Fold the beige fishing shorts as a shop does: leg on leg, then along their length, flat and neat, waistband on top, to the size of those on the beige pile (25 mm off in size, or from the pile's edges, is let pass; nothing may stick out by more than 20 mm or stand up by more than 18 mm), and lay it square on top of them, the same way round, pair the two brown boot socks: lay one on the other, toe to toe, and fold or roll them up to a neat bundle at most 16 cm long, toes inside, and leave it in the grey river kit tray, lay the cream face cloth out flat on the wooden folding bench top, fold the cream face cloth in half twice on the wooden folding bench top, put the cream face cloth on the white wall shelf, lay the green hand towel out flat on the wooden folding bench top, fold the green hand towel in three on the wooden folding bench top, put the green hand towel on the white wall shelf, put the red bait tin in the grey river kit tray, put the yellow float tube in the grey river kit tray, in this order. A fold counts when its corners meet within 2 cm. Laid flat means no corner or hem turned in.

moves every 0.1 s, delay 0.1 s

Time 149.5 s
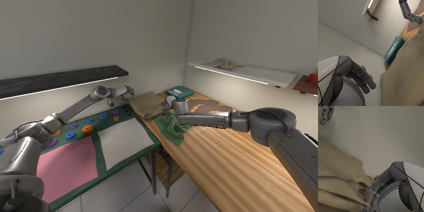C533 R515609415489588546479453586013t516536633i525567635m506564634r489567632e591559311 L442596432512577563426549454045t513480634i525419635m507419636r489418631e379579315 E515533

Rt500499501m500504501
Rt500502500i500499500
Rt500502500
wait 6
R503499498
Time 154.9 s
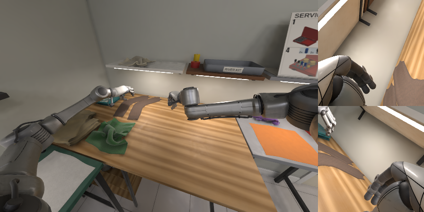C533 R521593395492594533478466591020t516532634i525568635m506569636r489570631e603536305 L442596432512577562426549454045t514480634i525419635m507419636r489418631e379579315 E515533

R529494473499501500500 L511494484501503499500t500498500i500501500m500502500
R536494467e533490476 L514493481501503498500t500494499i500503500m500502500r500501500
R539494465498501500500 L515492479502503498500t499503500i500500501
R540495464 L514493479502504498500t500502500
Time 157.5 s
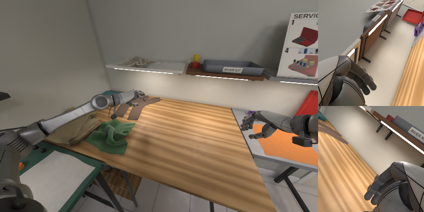C533 R595582329495597525482474595020t516532634i525568635m506569636r489570631e650523219 L470585395538568563424561479039t514477634i525422636m507422635r489421631e368578304 E515533

L505486498502501495500
L508477497503501491500e503506502
L510468496503500487500e502501503
L509461497504499484500e503502503
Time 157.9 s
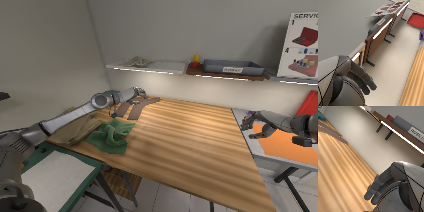C533 R595582329495597525482474595020t516532634i525568635m506569636r489570631e650523219 L472579395543564564428567481039t514477634i525422636m507422635r489421631e369579304 E515533

L507456499504497482500e504503504
L503454502502495480500
L498455505500493479500e506507505
L493459509498490480500e507507506
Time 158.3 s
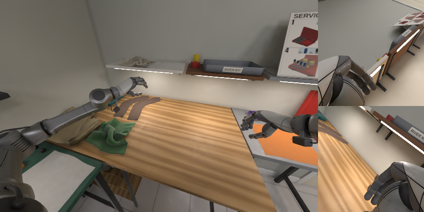C533 R595582329495597525482474595020t516532634i525568635m506569636r489570631e650523219 L475561395555549568448583481039t514477634i525422636m507422635r489421631e370579305 E515533

L488469514494488482500e507507506
L485484517489486484500e507507506
L485498517485485488500e507506506
L487513516481486493500e508506507
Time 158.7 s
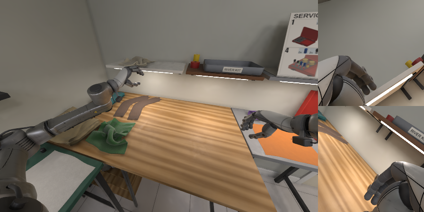C533 R595582329495597525482474595020t516532634i525568635m506569636r489570631e650523219 L471548401556541572475591467039t514477634i525422636m507422635r489421631e371580307 E515533

L488528514477486498500e509506508
L486541513473484503500e508502509
L484550508471484508500e509498511
L484553499470486512500e508495511
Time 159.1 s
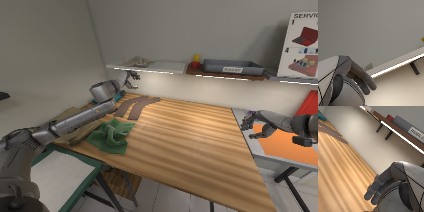C533 R595582329495597525482474595020t516532634i525568635m506569636r489570631e650523219 L465560408544562566490576435039t514477634i525422636m507422635r489421631e374582310 E515533

L486552489470490515500e507493511
L489547481472494516500e508494511
L490541476475497516500e508495510
L492533475478499515500e507496509
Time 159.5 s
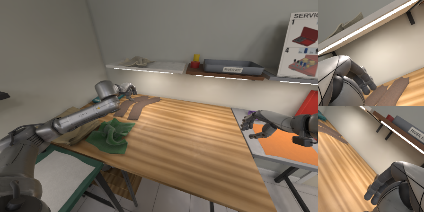C533 R595582329495597525482474595020t516532634i525568635m506569636r489570631e650523219 L458583404521590538491541409039t514477634i525422636m507422635r489421631e377580313 E515533

L493526477482500512500e506495508
L495518481486501509500e504496506
L496510487490501507500e503496505
L498503493e504500504
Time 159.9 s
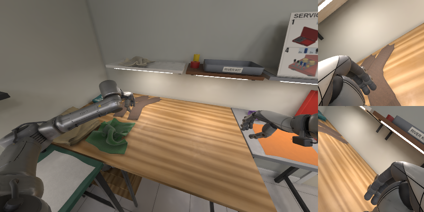C533 R595582329495597525482474595020t516532634i525568635m506569636r489570631e650523219 L454596394504599513486514402039t514477634i525422636m507422635r489421631e378579315 E515533

Le502500502
L500499499
hold
hold
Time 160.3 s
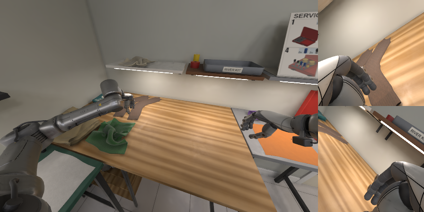C533 R595582329495597525482474595020t516532634i525568635m506569636r489570631e650523219 L454597392501600509486509401039t514477634i525422636m507422635r489421631e378578316 E515533

hold
hold
L499500500
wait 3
L500504504499500500500
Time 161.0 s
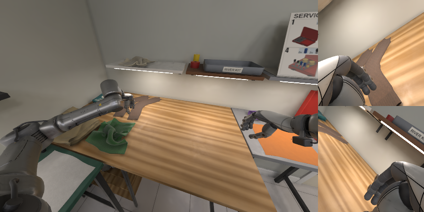C533 R595582329495597525482474595020t516532634i525568635m506569636r489570631e650523219 L453597392501600509486509401039t514477634i525422636m507422635r489421631e378578316 E515533

L499510510498499500500
L498516516497498500500
L498520519496497501500
L499520517496497501500
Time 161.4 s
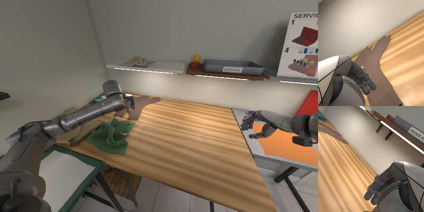C533 R595582329495597525482474595020t516532634i525568635m506569636r489570631e650523219 L453601396501600506487506401039t514477634i525422636m507422635r489421631e381580317 E515533

L499519513497497501500
L499517507498498500500
L499515503
L500514501500499500500
